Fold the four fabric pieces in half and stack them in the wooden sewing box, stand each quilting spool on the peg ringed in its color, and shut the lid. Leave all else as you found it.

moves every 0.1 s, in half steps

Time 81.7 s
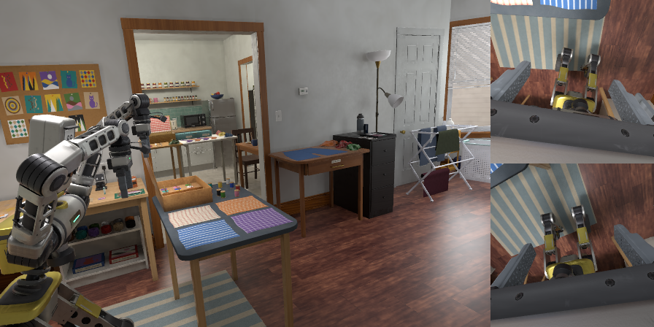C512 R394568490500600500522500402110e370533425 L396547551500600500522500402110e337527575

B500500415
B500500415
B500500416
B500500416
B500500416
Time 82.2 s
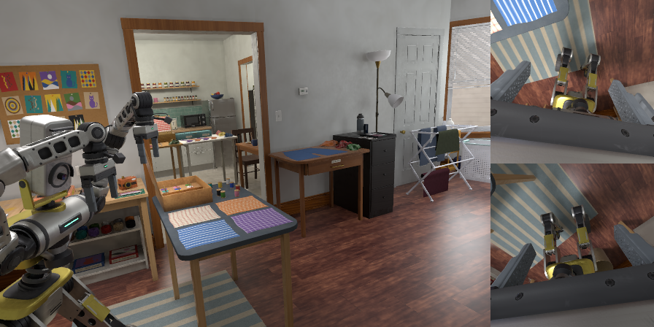C512 R386568463500600500489500401110e343533409 L408547520500600500489500401110e360527562

B500500417
B500500419
B500500420
L500500502 B500500421
B500500423
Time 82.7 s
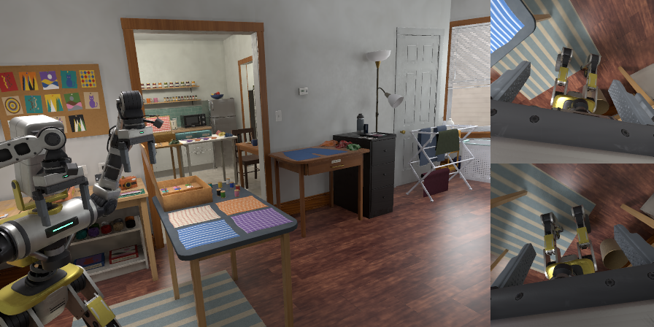C512 R370568441500600500458500409110e312533403 L409547488500600500458500409110e377527543

B500500426
B500500428
B500500430
B500500432
B500500435
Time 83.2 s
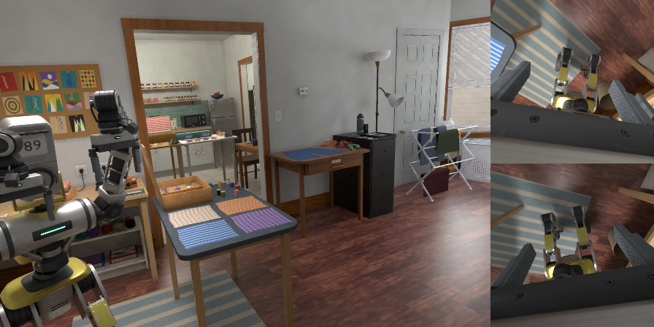C512 R352568426500600500435500424110e285533406 L402547461500600500435500424110e386527522

B500500438
B500500441
B500500445
B500500448
B500500451
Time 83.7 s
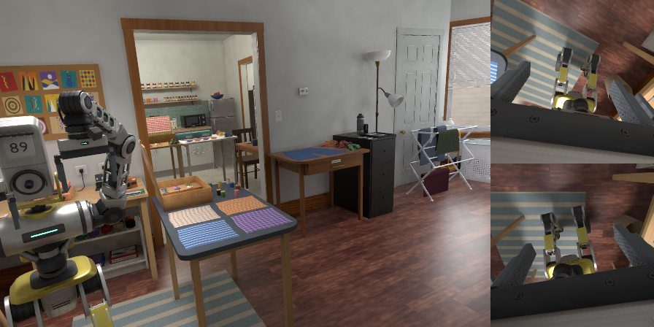C512 R334568419500600500419500441110e265533413 L391547441500600500419500441110e389527505

B500500455
B500500459
R502500500 B500500463
B500500467
L502500502 B500500471
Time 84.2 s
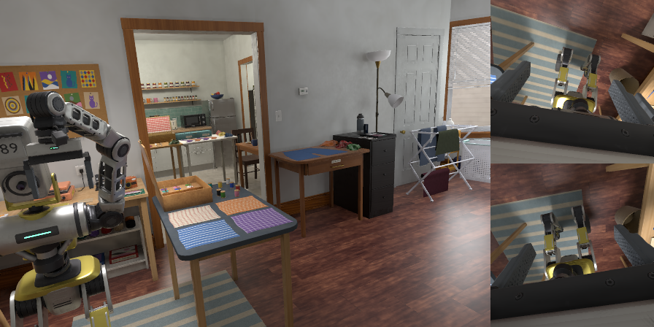C512 R322568416500600500412500453110e252533421 L382547430500600500412500453110e389527492

B500500475
B500500479
B500500483
B500500488
B500500493
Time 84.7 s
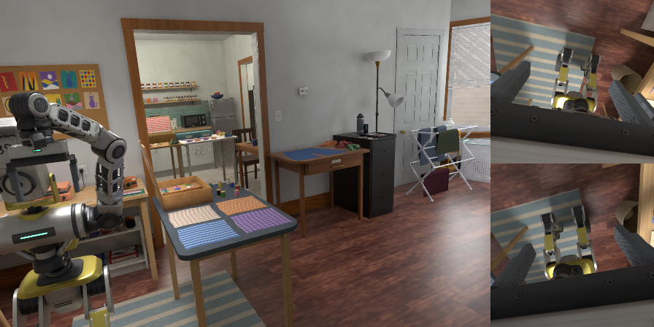C512 R315568415500600500408500460110e247533426 L376547425500600500408500460110e388527487

B500500497
hold
hold
B503500500
B514500500
B529500500
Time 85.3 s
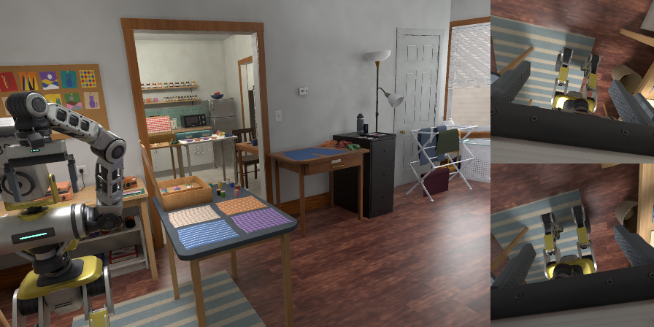C512 R315568413500600500408500461110e247533424 L376546423500600499408500461110e389527484

B539500500
B538500500
B526500500
B510500500
B503500504
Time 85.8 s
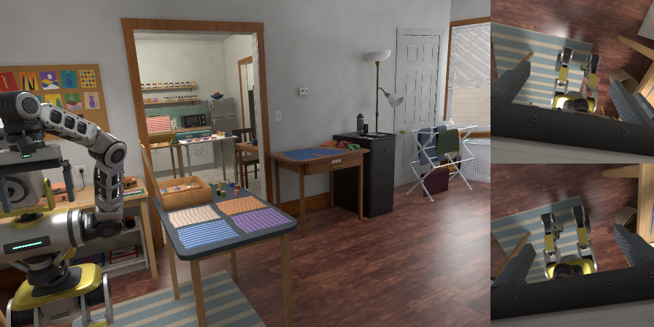C512 R322568397500600500408500461110e253533409 L383547407500600500408500461110e395527469

B505500511
B511500518
B517500524
L502500500 B522501530
B526501536
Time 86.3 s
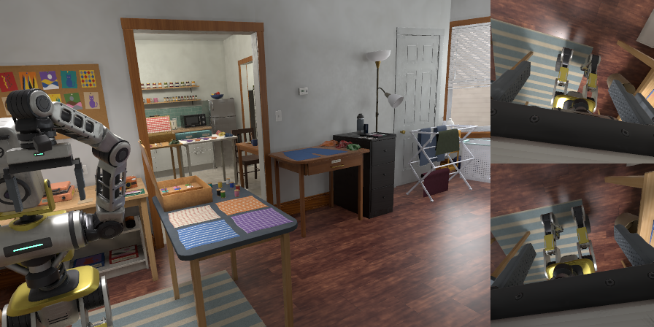C512 R331568392500600500411500454110e262533398 L391547406500600500411500454110e399527469

B530501543
R502500500 B534501549
B538502553
B542502558
B545503563
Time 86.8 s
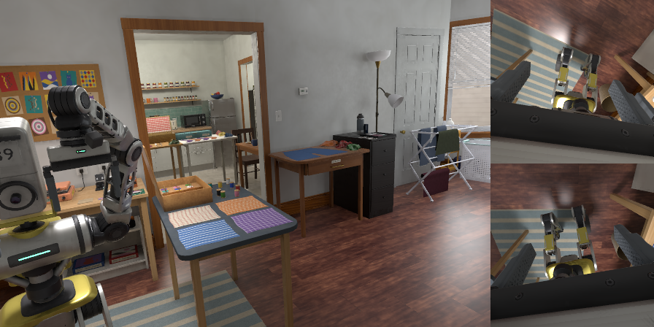C512 R358568380500600500422500438110e289533372 L414547405500600500422500438110e409527468

B547503567
L502500502 B549503571
B551504574
R502500500 B554504576
B556504579
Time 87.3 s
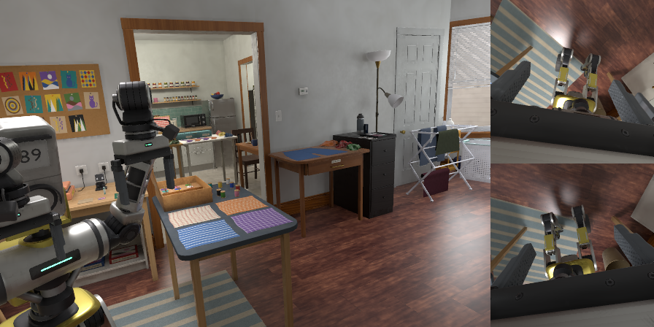C512 R399568371500600500442500419110e335533345 L446547411500600500442500419110e424527471

B557504581
B557504582
L500500502 B557504582
B558505582
B558505582
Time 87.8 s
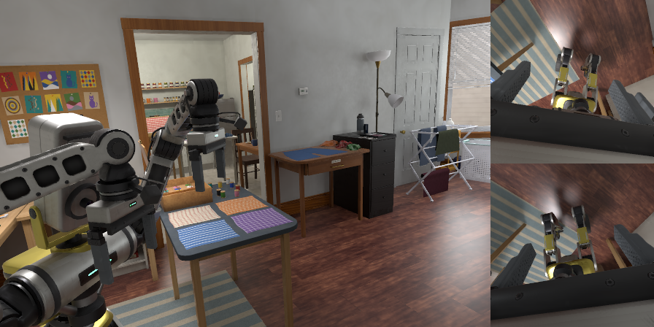C512 R447568376500600500470500405110e395533331 L479547429500600500470500405110e440527478

B557504581
B555504579
B554504577
B552504575
B550503572
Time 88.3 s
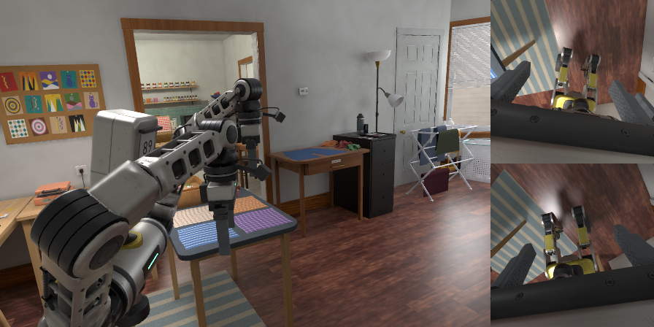C512 R490568395500600500500500400110e453533336 L505547455500600500500500400110e452527490

B548503568
B545503564
B542502559
R498500500 B538502554
B534501549
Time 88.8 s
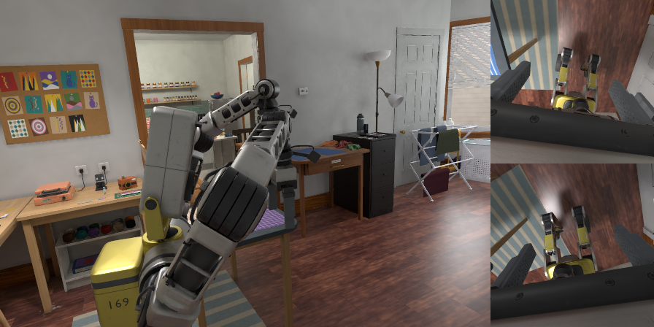C512 R519568418500600500524500403110e497533352 L518547480500600500524500403110e459527501

B530501544
L500500498 B527501538
B523501532
B518500526
B513500519
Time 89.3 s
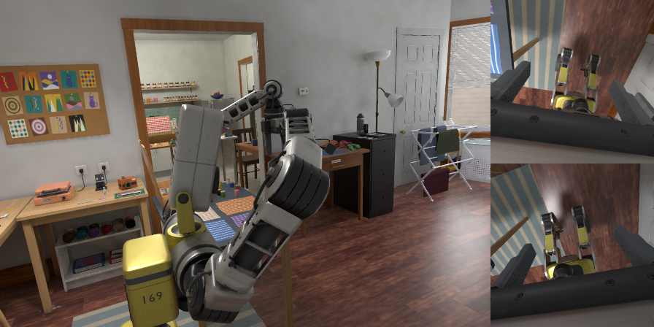C512 R531568434500600500537500407110e520533366 L523547494500600500537500407110e461527509

B509500513
R500500498 L500500498
B503500501
B508500500
B517500500
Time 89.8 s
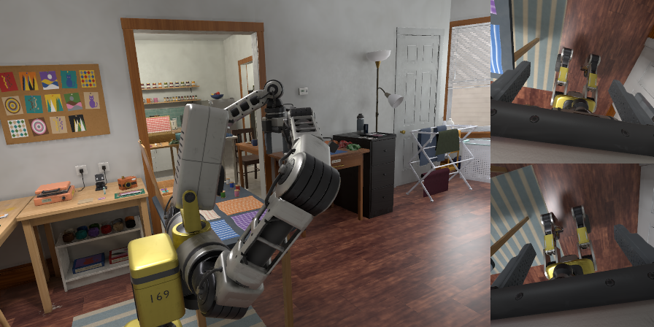C512 R535568438500600500540500408110e525533369 L525547498501600500540500408110e463527510

B525500500
B533500500
B540500500
B545500500
B551500501
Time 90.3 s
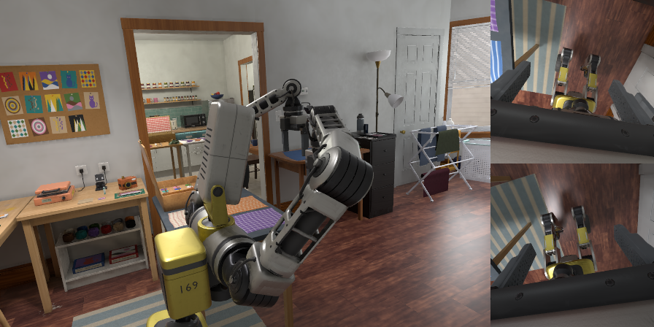C512 R553568445500600500540500408110e542533377 L543547506500600500540500408110e481527518

B556500501
B560500500
B563500500
B566500500
R500500500 B568500500
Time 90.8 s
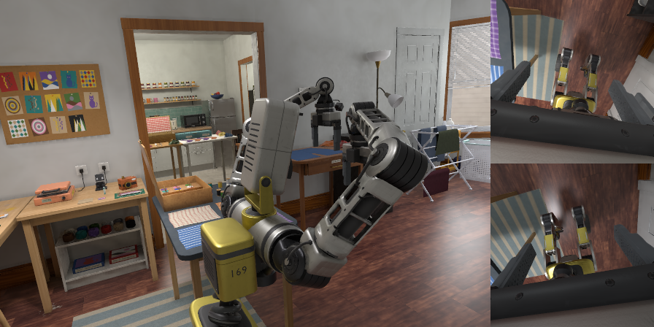C512 R584568459500600500540500408110e574533391 L574547519500600500540500408110e512527531

B569500500
B569500500
B569500500
B567500500
B564500501
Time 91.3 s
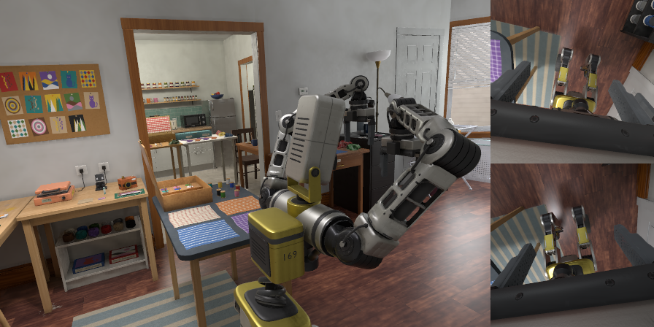C512 R619568475500600500540500408110e609533406 L609547535500600500540500408110e547527547

B560500501
B555500500
B550500500
B545500500
B539500500
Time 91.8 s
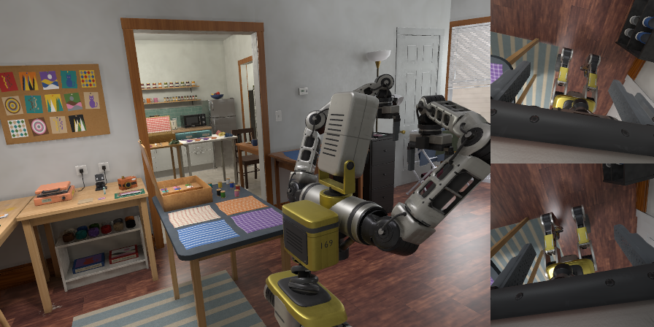C512 R647568487500600500540500408110e637533418 L637547547500600500540500408110e574527559

B532500500
B525500500
B517500500
B509500500
hold
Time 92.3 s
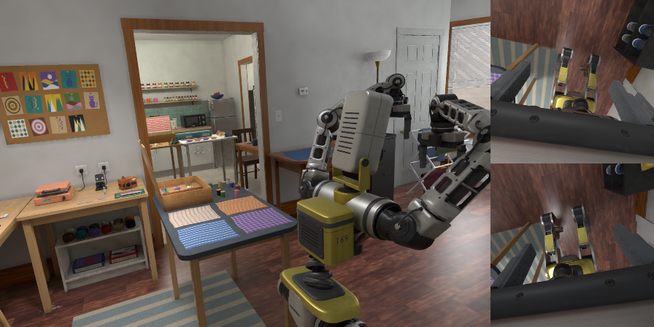C512 R658568492500600500540500408110e648533423 L648547552500600500540500408110e586527564

hold
hold
hold
hold
B502500500
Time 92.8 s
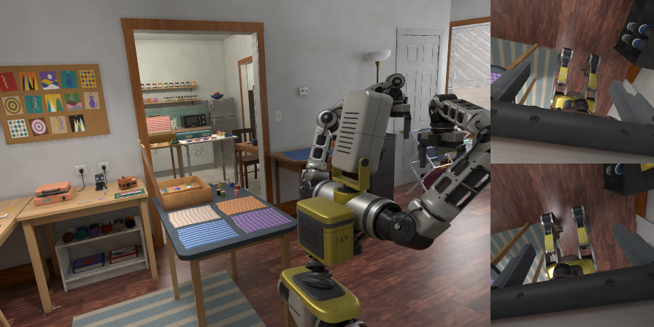C512 R658568491500600500540500408110e648533423 L648547552500600500540500408110e586527564

B507500500
B515500500
B525500500
B534500500
B541500500
